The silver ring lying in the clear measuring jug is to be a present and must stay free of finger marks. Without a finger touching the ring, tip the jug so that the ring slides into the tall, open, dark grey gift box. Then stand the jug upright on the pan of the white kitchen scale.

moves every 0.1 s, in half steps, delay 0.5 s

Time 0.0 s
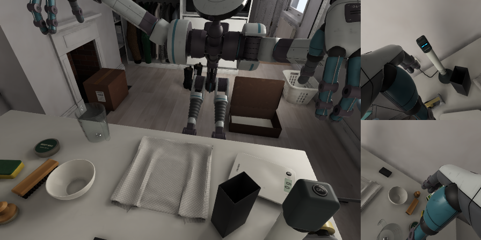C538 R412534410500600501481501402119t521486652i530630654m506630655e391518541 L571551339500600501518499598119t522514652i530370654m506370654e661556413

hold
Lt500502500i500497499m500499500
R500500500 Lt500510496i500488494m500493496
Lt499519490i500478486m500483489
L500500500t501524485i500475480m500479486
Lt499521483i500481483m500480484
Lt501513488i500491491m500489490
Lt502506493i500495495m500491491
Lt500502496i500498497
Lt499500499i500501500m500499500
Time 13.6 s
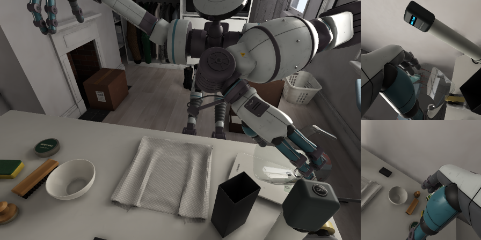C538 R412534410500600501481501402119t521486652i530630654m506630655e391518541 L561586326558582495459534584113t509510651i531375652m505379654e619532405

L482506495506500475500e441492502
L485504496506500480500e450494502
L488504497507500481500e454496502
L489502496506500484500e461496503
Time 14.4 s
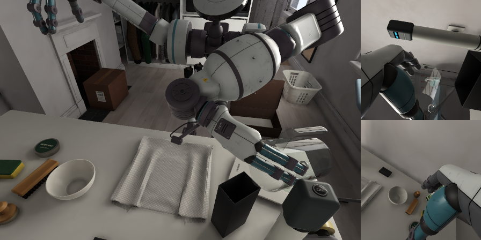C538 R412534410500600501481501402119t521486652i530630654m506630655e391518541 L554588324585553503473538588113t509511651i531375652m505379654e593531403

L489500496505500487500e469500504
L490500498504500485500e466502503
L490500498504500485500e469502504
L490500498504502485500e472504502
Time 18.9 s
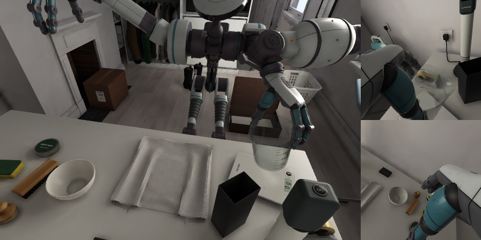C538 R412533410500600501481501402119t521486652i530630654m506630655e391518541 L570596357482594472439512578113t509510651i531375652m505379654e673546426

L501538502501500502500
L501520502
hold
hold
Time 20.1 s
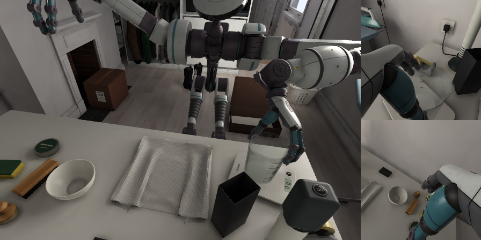C538 R412534410500600501481501402119t521486652i530630654m506630655e391518541 L574615361461586466437502578113t509510651i531375652m505379654e687562435

L501510502
L501510502
L500510500
L500510500e497494499
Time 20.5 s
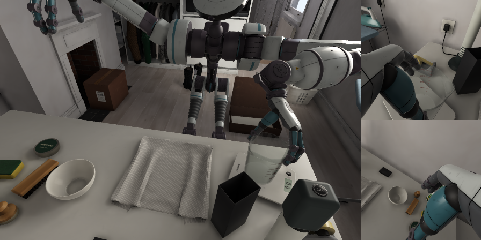C538 R412534410500600501481501402119t521486652i530630654m506630655e391518541 L574616361461586466437502578113t509510651i531375652m505379654e687563435

L500498500e500498500
hold
hold
L500500500
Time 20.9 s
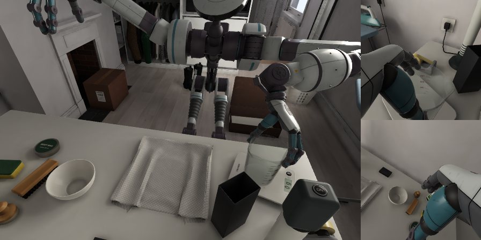C538 R412534410500600501481501402119t521486652i530630654m506630655e391518541 L574619361461586466437502578113t509510651i531375652m505379654e687564435

hold
hold
Lt498497501i500499501m500495500
Lt496517493i502483495m500482498
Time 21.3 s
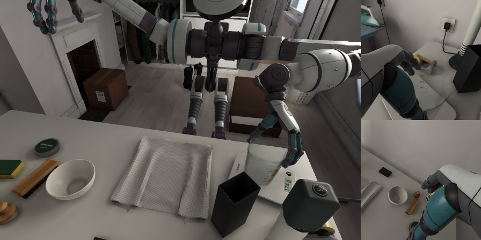C538 R412533410500600501481501402119t521486652i530630654m506630655e391518541 L574619361461586466437502578113t509510651i531375652m505379654e687564435

Lt496521490i503483494m500482497
Lt496521489i504483493m500482496
Lt500508496i501489495m500487497
Lt503495503i499498500m500492499
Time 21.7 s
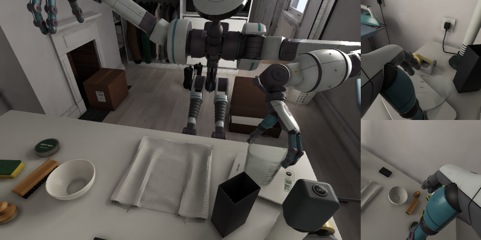C538 R412534410500600501481501402119t521486652i530630654m506630655e391518541 L574619361461586466437502578113t509510651i531375652m505379654e687564434

L500502500t504491506i497503502m501495500
Lt503491505m501496500
Li499501501
hold
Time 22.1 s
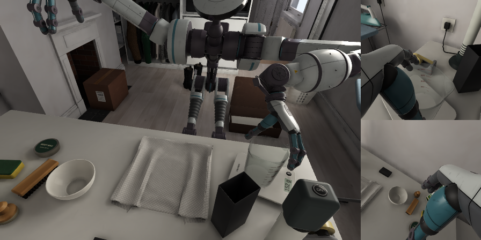C538 R412534410500600501481501402119t521486652i530630654m506630655e391518541 L574619361461586466437502578119t504530642i534357646m505360651e687564435

hold
Li500498499
L500496500
L507484505i500498499
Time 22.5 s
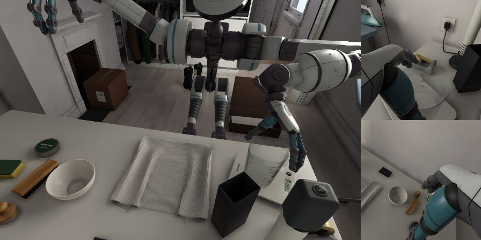C538 R412534410500600501481501402119t521486652i530630654m506630655e391518541 L574619361461586466437502578119t508523646i532355646m506350650e687564434

L514470511
L519456515
L520446519
L524434522e523484533
L526428521e521482534
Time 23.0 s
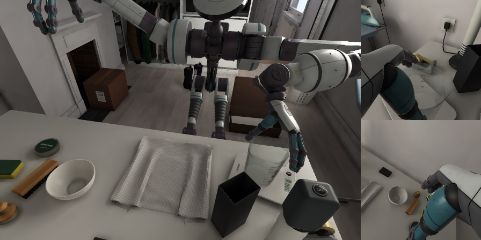C538 R412534410500600501481501402119t521486652i530630654m506630655e391518541 L574619362461586466437502578119t508522647i532353645m506348650e687564434

L523424520e517498525
L519426517
L515436513
L511444508
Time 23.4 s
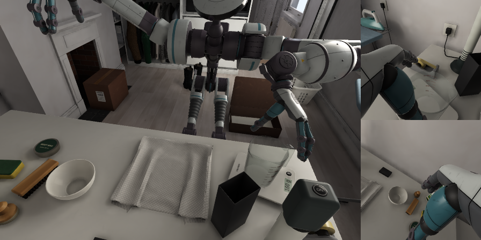C538 R412533410500600501481501402119t521486652i530630654m506630655e391518541 L578608365461586466437502578119t508522647i532352645m506348650e691563439

L507456505e503504501
L504468505499500498500
L503484501
hold
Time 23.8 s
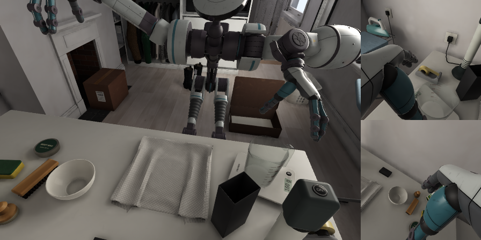C538 R412533410500600501481501402119t521486652i530630654m506630655e391518540 L583592369461586466437502578119t508522647i532352645m506348650e695561446

hold
hold
hold
hold
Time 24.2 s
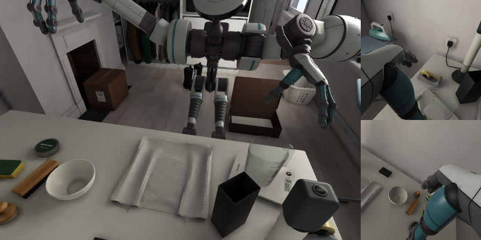C538 R412533410500600501481501402119t521486652i530630654m506630655e391518541 L584583371461586466437503578119t508522647i532352645m506348650e695561446

hold
hold
hold
hold
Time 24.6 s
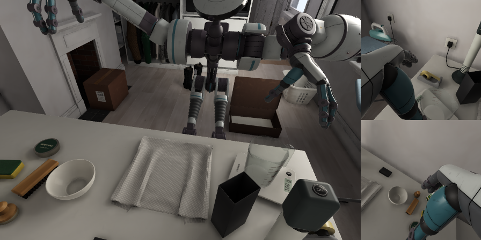C538 R412534410500600501481501402119t521486652i530630654m506630655e391518541 L584583371462586466437503578119t508522647i532352645m506348650e695560446

hold
hold
hold
hold
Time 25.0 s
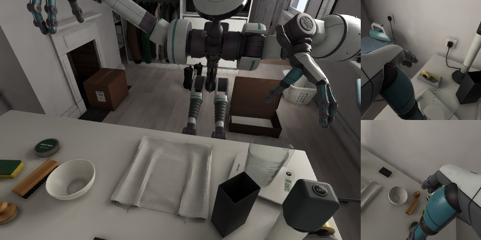C538 R412534410500600501481501402119t521486652i530630654m506630655e391518541 L584583371462586466437503578119t508522647i532352645m506348650e695560446

done
